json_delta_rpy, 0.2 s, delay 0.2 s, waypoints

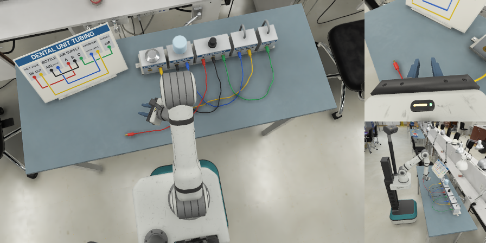R 473 139 81, 38 68 -63, 87 -49 0, 30. Base. Camera 108 18 1367, 21 -3 -98, -16 -99 0

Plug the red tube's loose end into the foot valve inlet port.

{"arm": {"position": {"x": -25.8, "y": 17.7, "z": -3.4}, "rotation": {"roll": 0.1, "pitch": 0.5, "yaw": 10.3}}}
